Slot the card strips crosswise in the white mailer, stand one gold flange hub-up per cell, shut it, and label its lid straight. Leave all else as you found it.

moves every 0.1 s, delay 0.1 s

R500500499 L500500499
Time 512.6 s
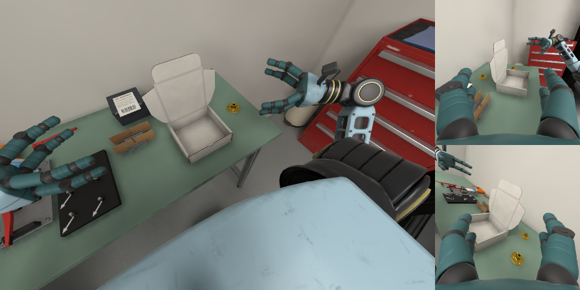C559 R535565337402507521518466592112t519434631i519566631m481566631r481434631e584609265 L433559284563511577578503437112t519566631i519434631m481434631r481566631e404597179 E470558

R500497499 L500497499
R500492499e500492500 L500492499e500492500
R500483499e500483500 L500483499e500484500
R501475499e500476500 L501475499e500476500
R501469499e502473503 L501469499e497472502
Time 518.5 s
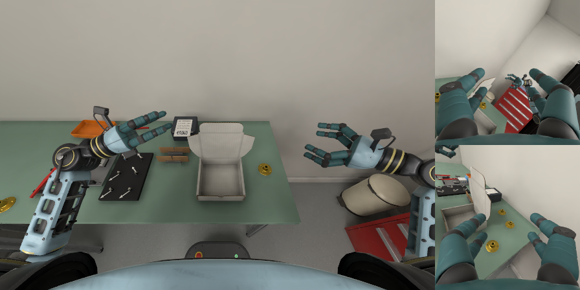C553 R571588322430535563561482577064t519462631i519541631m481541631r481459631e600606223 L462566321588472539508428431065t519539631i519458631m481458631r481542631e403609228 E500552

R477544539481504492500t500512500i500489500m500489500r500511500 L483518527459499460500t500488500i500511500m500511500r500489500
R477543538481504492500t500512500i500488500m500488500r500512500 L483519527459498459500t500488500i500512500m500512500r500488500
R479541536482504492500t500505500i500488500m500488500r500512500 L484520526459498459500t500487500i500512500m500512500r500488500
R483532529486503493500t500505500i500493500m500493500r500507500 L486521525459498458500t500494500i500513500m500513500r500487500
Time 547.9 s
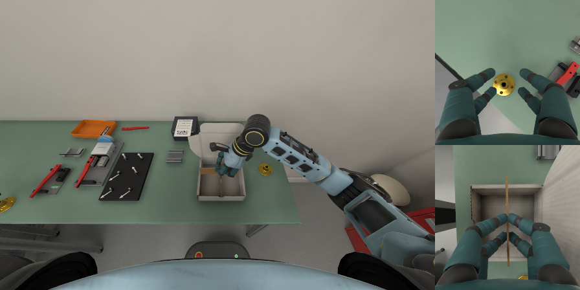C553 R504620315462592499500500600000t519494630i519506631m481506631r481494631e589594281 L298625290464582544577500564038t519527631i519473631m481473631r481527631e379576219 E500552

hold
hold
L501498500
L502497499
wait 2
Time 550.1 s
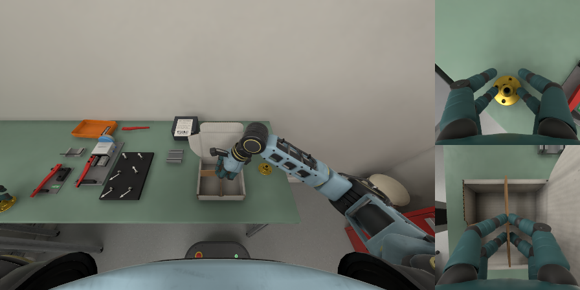C553 R504626315462592502500498600000t519494629i519507630m481507630r481494630e590596278 L295637292463582544576500565033t519525631i519475631m481476631r481524631e379578226 E500552

R501502499
hold
R501500499
hold
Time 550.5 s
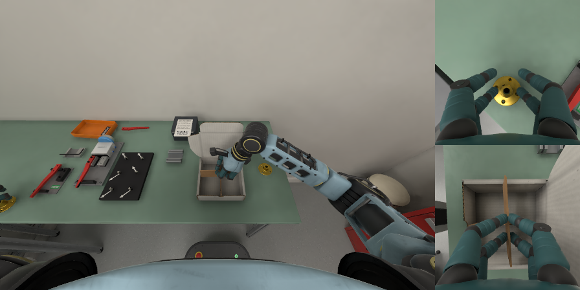C553 R504626315462592502501498600000t519494629i519507630m481507631r481494630e590596279 L295637292463582544576500565033t519525631i519475631m481476631r481524631e379578226 E500552

R501499499
R501498499
R502495499
R504493497
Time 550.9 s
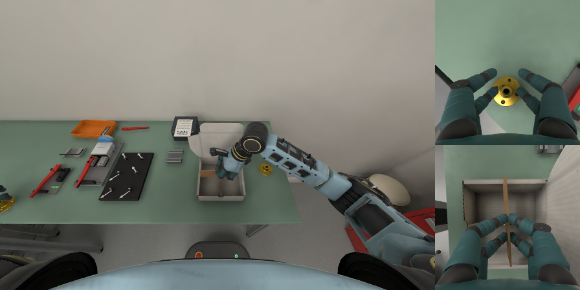C553 R504625315462592502500498600000t519494629i519507631m481507631r481494630e590596279 L295637292463582544576500565033t519525631i519475631m481476631r481524631e379578226 E500552

R506492494499500500500
R507493492
R507496492499500499500
R505498494
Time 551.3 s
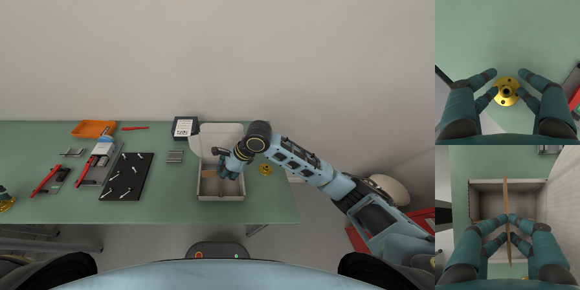C553 R506623313462593501501499600000t519494629i519507631m481507631r481495630e592595278 L295637292463582544576500565033t519525631i519475631m481476631r481524631e379578226 E500552

R503499496
hold
hold
hold
R501500499502501500500
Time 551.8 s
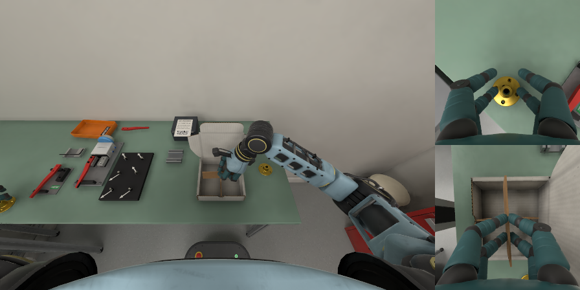C553 R506623312463593501501499600000t519494629i519507631m481507631r481495630e592595278 L295637292463582544576500565033t519525631i519475631m481476631r481524631e379578226 E500552

R501500499504502500500
R501501499507503500500
R501503498509503500500
R501506498507503500500
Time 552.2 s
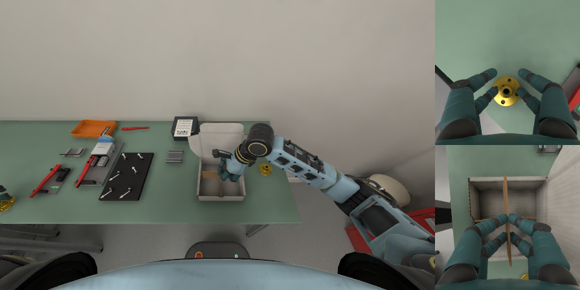C553 R507624312463593508503492600000t519494629i519507631m481507631r481495630e593595277 L295637292463582544576500565033t519525631i519475631m481476631r481524631e379578226 E500552

R501508499
R501510499
R501511499
R501514500
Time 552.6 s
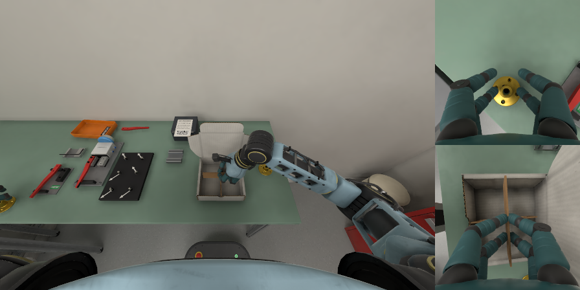C553 R506627312463592512505489599000t519494629i519507631m481507631r481495630e594596275 L295637292463582544576500565033t519525631i519475631m481476631r481524631e379578226 E500552

R502515500
R502516502t500520489r500532477
R502515504
R501514504
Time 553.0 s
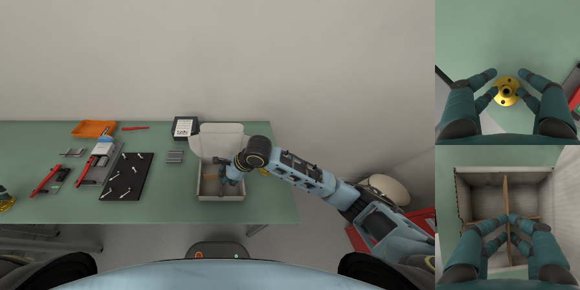C553 R507632313463592512505489599000t519494629i519507631m481507631r481495630e594598273 L295637292463582544576500565033t519525631i519475631m481476631r481524631e379578226 E500552

R501513503
R501512501
R501513501
R501513502 L501500501
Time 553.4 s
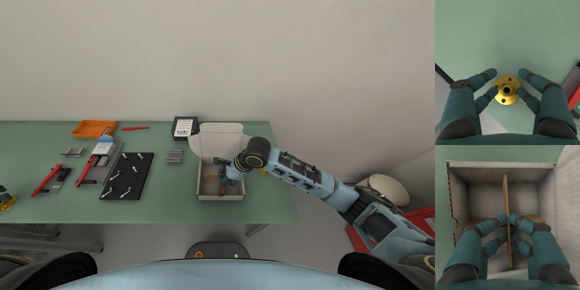C552 R507634315462592513505488599000t519495629i519507630m481507631r481495630e594598274 L295637292463582544576500565033t519525631i519475631m481476631r481524631e378578228 E500552

hold
hold
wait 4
L500500504
hold
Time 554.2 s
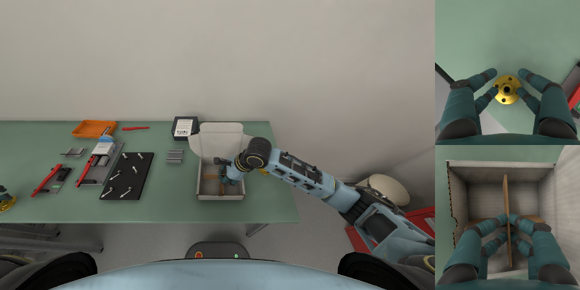C552 R507634315462591513505488599000t519495629i519507630m481507631r481495630e594598274 L295637292463582544576500565033t519525631i519475631m481476631r481524631e378578228 E500552

L500500504
hold
hold
hold
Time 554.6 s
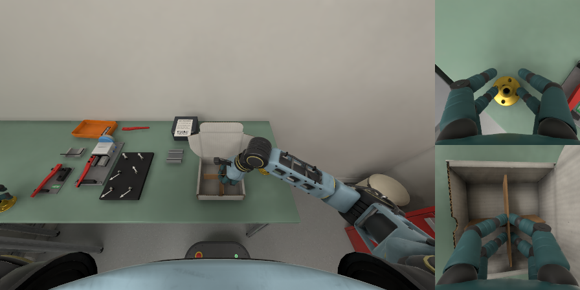C552 R507634315462591513505488599000t519495629i519507630m481507631r481495630e594598274 L295637293463582544576500565033t519525631i519475631m481476631r481524631e378578228 E500552

R500510501
R500508501499500498500
R499503500
R499499500
R498498500
R497498501
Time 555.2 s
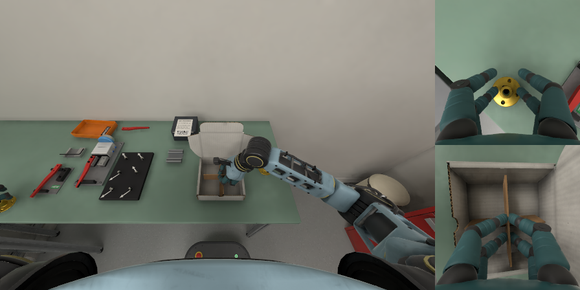C552 R507633314463592512505489599000t519494629i519507630m481507631r481495630e594598273 L295637293463582544576500565033t519525631i519475631m481476631r481524631e378578227 E500552

R497499500500500499500
R498499500
hold
hold
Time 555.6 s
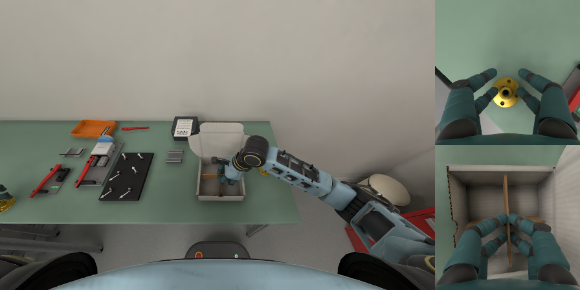C553 R505633314464592512505489599000t519494629i519507631m481507631r481495630e593598274 L295637292463582544576500565033t519525631i519475631m481476631r481524631e379578227 E500552

hold
Rt500511495i500481490m500481490r500518490
R501500499500499500500t500500499i500501500m500501500r500501500
Rt500498500i500502500m500502500r500498500
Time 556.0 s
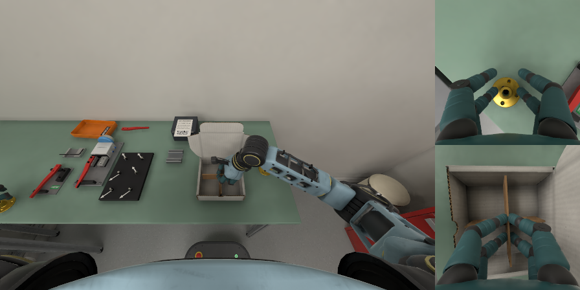C553 R505633314464592512505489599000t519494629i519507631m481508631r481494630e593598274 L295637292463582544576500565033t519525631i519475631m481476631r481524631e379578227 E500552

R500500499500500500500t500496500i500504500m500504500r500496500
R499500499499500500500t500496500i500503499m500503499r500496499
R498500499497499501500
R496500500495498501500t500498501i500503500m500503500r500496500
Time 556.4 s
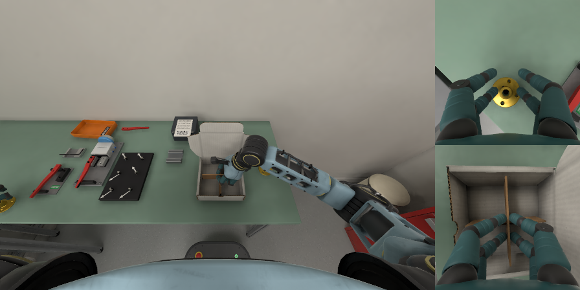C553 R505633314464593511504490599005t519490629i519511631m481512631r481490630e592598275 L295637292463582544576500565033t519525631i519475631m481476631r481524631e379578227 E500552

R495501501493497501500t500498501r500496501
R495504501493497500500t500497501
R496507500494498500500t500497501
R498507500i500501500m500501500
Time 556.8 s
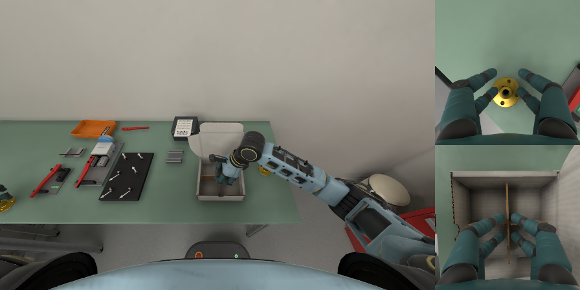C553 R503634315463593502501498600010t519487630i519513631m481514631r481487631e589598277 L295637292463582544576500565033t519525631i519475631m481476631r481524631e379578227 E500552

R499506499r500499500
hold
L502499499
hold
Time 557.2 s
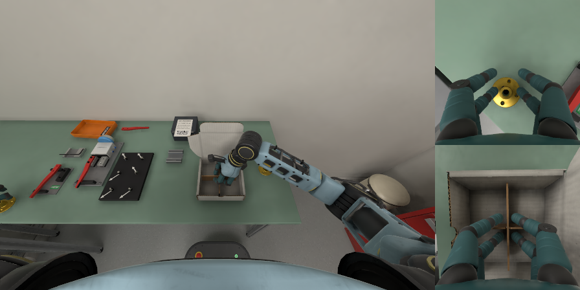C553 R502636315463593500500500600012t519486631i519514631m481514631r481486631e588599277 L295637292463582544576500565033t519525631i519475631m481476631r481524631e379578227 E500552

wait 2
R502500499500499500500t500504500i500496500m500495500r500504500 L501498498t500495500i500505500m500505500r500495500
L501498497
Rt500504500i500496500r500504500 L502498497t500495500m500505500r500495500
Rt500504500i500495500m500495500r500504500 Lt500495500i500505500m500505500r500495500
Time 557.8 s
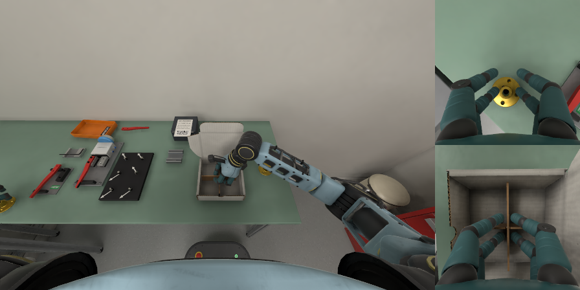C553 R503636315463593500500500600006t519489631i519511631m481511631r481489631e588599277 L295637292463582544576500565025t519520631i519479631m481479631r481521631e379578226 E500552

Rt500504500m500495500r500504500 Lt500495500i500504500m500505500r500495500
Rt500504500i500495500m500495500r500504500 Lt500495500i500504500m500505500r500495500
Rt500501500i500499500m500499500r500501500 Lt500495500i500504500m500500499r500499500
Rt500508496i500486493m500486493r500514493 Lt500495500i500504500m500500499
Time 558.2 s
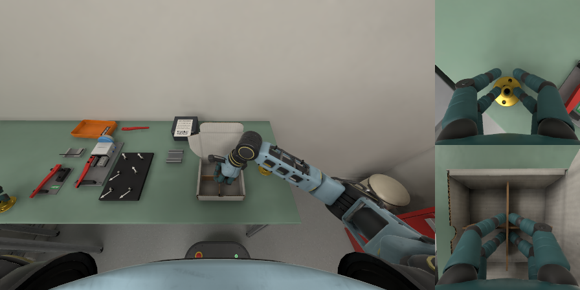C553 R503636315463593500499500600000t519492631i519508632m481508632r481491631e588599277 L295637292463582544576500565015t519515631i519483631m481482632r481517632e379578226 E500552

Rt500517490i500473483m500473483r500526484 Lt500495500i500504500
R502500499t500523485i500466474m500466474r500534475 Lt500495500i500504500m500501500
R503499499t500521486i500467476m500467475r500533476 Lt500495500i500504500m500501500
R505499500t500521487r500532477 Lt500495500i500504500m500501500
